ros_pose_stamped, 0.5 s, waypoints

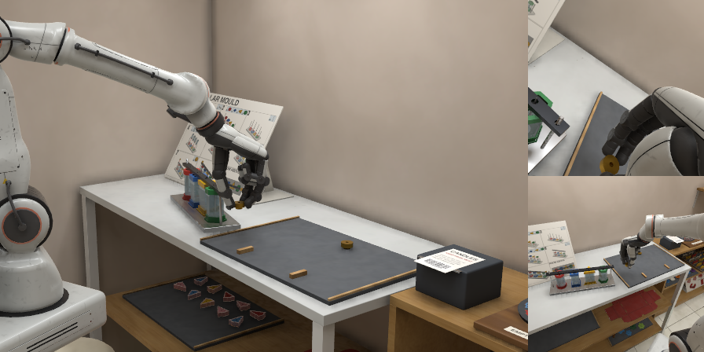R 473 -257 902, 1 0 -100, 88 -47 1, 20, tips 21 44 176, 34 86 178, 9 85 178, -14 57 87, -30 57 79. Base. Camera -880 -1125 1350, 84 49 -24, 51 -86 0
pose: {position: {x: 0.4727, y: -0.2574, z: 0.9018}, orientation: {x: 0.857, y: 0.515, z: 0.002, w: 0.003}}
gripper: {position: 0.0195}
thumb: {thumb_x: 0.0213, thumb_y: 0.0445, thumb_z: 0.1762}
index: {index_x: 0.0336, index_y: 0.0858, index_z: 0.1778}
middle: {middle_x: 0.0088, middle_y: 0.0848, middle_z: 0.1776}
ring: {ring_x: -0.0139, ring_y: 0.0573, ring_z: 0.0873}
little: {little_x: -0.0299, little_y: 0.0573, little_z: 0.0787}
base: {forward: 0.0000, left: 0.0000, turn_left: 0.000}

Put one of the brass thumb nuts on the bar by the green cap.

pose: {position: {x: 0.4801, y: -0.2435, z: 0.9672}, orientation: {x: 0.768, y: 0.640, z: 0.001, w: 0.000}}
gripper: {position: 0.0043}
thumb: {thumb_x: 0.0222, thumb_y: 0.0536, thumb_z: 0.1739}
index: {index_x: 0.0327, index_y: 0.0810, index_z: 0.1764}
middle: {middle_x: 0.0091, middle_y: 0.0806, middle_z: 0.1758}
ring: {ring_x: -0.0143, ring_y: 0.0590, ring_z: 0.0807}
little: {little_x: -0.0300, little_y: 0.0589, little_z: 0.0743}
base: {forward: 0.0000, left: -0.0001, turn_left: 0.000}
